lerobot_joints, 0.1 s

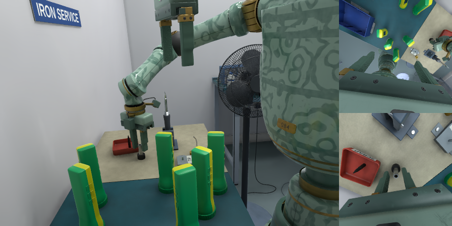R joints 75 52 -96 91 99 -80 -150, 471 -311 47, 0 0 -100, -58 81 0, 35. L joints 121 8 -98 92 147 -103 113, 411 -26 358, 0 0 -100, 0 -100 0, 110. Torso joints 370. Base. Camera 564 434 400, -26 -92 -31, -95 29 -7
{"right_j1.pos": 74.9, "right_j2.pos": 51.6, "right_j3.pos": -96.4, "right_j4.pos": 90.7, "right_j5.pos": 98.8, "right_j6.pos": -80.2, "right_j7.pos": -150.3, "right_grip.pos": 32, "left_j1.pos": 120.7, "left_j2.pos": 7.7, "left_j3.pos": -98.3, "left_j4.pos": 91.6, "left_j5.pos": 147.0, "left_j6.pos": -102.7, "left_j7.pos": 113.0, "left_grip.pos": 100, "t1.pos": 369.7, "forward.pos": 0.0, "left.pos": 0.0, "turn_left.pos": 0.0}

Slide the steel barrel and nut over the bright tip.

{"right_j1.pos": 73.3, "right_j2.pos": 50.7, "right_j3.pos": -96.3, "right_j4.pos": 88.9, "right_j5.pos": 97.5, "right_j6.pos": -78.6, "right_j7.pos": -151.3, "right_grip.pos": 29, "left_j1.pos": 120.7, "left_j2.pos": 7.7, "left_j3.pos": -98.3, "left_j4.pos": 91.5, "left_j5.pos": 147.0, "left_j6.pos": -102.7, "left_j7.pos": 113.0, "left_grip.pos": 100, "t1.pos": 369.7, "forward.pos": 0.2, "left.pos": 0.0, "turn_left.pos": 0.0}
